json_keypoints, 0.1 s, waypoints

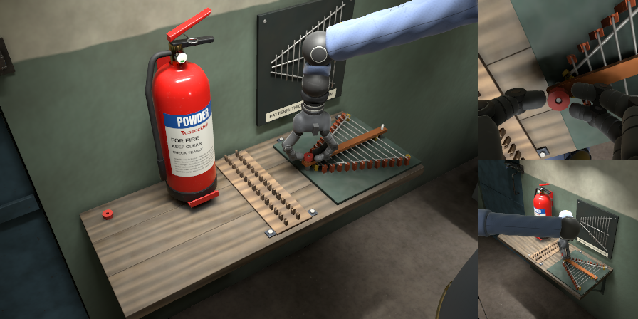R 524 -723 58, 0 0 -100, -87 -49 0, 31, tips 0 -27 158, 15 26 160, -15 26 160. Base. Camera 289 333 925, 31 -71 -63, -92 -39 -2
{"arm": {"points": [523.8, -723.3, 177.6, 545.9, -710.7, 57.6, 501.9, -735.5, 57.5], "thumb": [0.0, -27.2, 158.3], "index": [15.2, 25.8, 159.8], "middle": [-15.2, 25.8, 160.3]}, "base": [0.0, 0.0, 0.000]}

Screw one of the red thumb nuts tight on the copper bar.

{"arm": {"points": [523.4, -722.1, 177.0, 532.5, -704.1, 57.0, 514.7, -741.5, 57.1], "thumb": [0.0, -22.2, 158.3], "index": [15.2, 20.7, 159.8], "middle": [-15.2, 20.9, 160.3]}, "base": [-0.2, 0.0, 0.001]}
